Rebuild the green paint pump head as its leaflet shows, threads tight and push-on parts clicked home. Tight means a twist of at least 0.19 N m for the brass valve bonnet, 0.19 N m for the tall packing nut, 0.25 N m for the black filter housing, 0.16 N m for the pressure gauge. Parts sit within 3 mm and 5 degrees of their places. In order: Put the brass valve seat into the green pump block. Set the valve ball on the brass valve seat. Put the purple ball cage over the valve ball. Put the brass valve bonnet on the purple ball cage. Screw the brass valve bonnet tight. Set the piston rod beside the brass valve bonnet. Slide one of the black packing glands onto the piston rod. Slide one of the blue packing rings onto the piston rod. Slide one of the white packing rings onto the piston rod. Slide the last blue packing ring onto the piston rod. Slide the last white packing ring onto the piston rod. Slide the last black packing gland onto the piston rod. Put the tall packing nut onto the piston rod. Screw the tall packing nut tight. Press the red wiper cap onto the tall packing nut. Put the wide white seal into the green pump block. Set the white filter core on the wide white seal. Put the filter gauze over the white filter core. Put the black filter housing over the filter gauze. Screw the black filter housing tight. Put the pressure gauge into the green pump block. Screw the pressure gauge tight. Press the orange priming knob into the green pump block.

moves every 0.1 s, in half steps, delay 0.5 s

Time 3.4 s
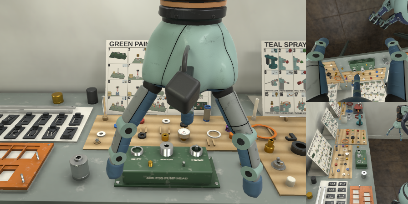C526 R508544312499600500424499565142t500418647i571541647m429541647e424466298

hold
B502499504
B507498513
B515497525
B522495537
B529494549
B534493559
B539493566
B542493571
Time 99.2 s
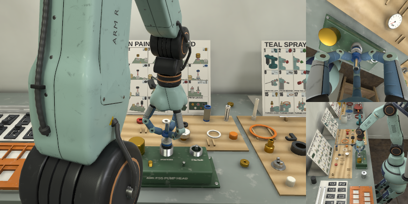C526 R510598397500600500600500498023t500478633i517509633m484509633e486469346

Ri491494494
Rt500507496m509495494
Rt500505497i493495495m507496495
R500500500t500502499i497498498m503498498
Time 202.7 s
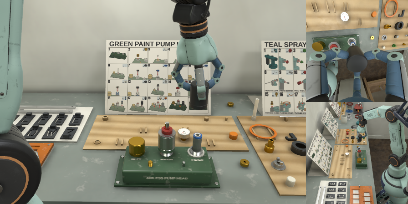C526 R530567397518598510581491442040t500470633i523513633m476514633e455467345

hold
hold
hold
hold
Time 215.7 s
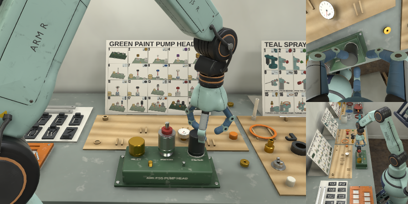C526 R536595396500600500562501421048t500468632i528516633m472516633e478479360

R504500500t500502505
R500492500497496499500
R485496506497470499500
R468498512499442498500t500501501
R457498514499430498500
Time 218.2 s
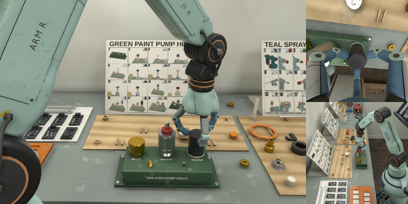C526 R530598397500600500589500454042t500470633i525514634m475515633e476478360

R498498501500542500500
R498498501500542500500m513488492
R498498501500540500500
R499498503499532498500m512487492
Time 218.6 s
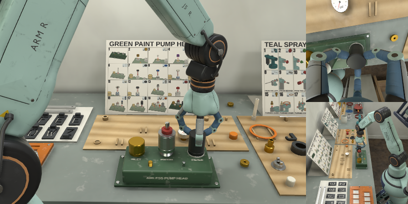C526 R530599397500600500574500432039t500472633i524511632m477516632e476479361

R499498503501522497500
R500500500500496500500i483497491m510485492
hold
hold
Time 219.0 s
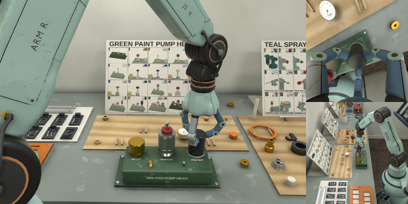C526 R530599397499600500550500413039t500472633i525510632m478517632e476479361

Ri484498491
hold
Rt500506497i487498494m508489494
Rt500502499i495499498m503496498
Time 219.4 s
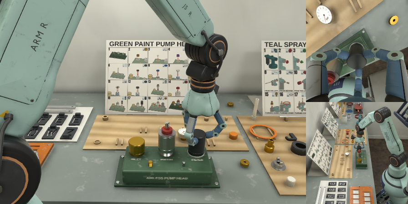C526 R530599397499600500545500411039t500471633i524510632m478517632e476479361

R498498501t500499500i501500500m499500500
R498496501t500497500i503502500m497502500
R498494501t500496501i503502500m496502501
R499484503m497501501
R498472508
R496472528i501501500m499499500
R494478550i501503501m499498500
R492494562i500503501m498498500
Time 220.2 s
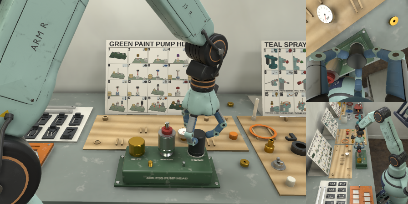C526 R530598397499600500544500410044t500469633i527511633m476519632e476479361

R493506567500496500500t500501499m498498500
R493516567500472500500i500502500
R493522567503444501500
R492530562503428501500i500501500
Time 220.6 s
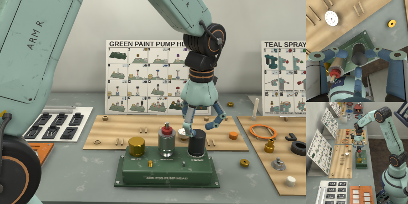C526 R529593403499600499544500410048t500467634i529513633m474519633e474478361

R492536558502422499500
R494544550502418499500
R496548537502420499500
R498542520502432499500
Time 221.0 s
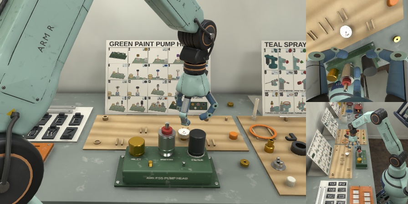C526 R527595418499600499562500422049t500468633i528516633m472517633e476483369

R498530508502446499500
R499516503502470499500
R500506500500490500500
hold
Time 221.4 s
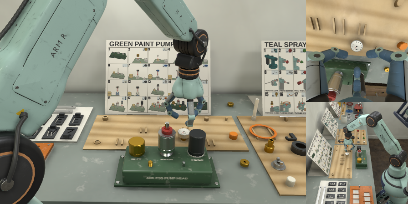C526 R526603428500600500593500464049t500468633i528516633m472517633e478489375

hold
hold
hold
hold
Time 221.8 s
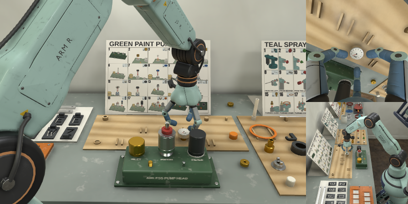C526 R525609430500600500600500497049t500468633i528516633m472517633e480493379

R502512499
R502526499
R502532499
R500532500
R500526500
R499518498
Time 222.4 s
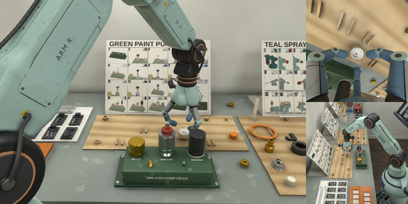C526 R526609430500600500600500497049t500468633i528516633m472517633e480493379

R500508500
hold
R500500500
hold
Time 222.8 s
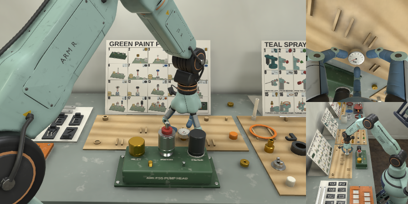C526 R526617429500600500600500497049t500468633i528516633m472517633e482496381

hold
Rt500504500i495498500m504497500
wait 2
Ri495497500m505497500
Rt500496501i495497500m505497500
Rt500499500i499499499m501500499
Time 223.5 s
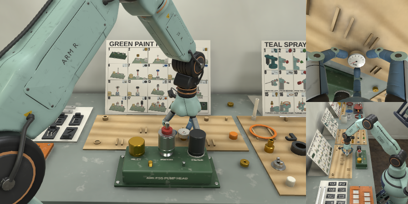C526 R526618429500600500600500497049t500468633i528516633m472517633e482497382

Rt500507498i496497497m504498497
Rt500511496i491495494m508496494
Rt500512495i488494493m512494493
hold
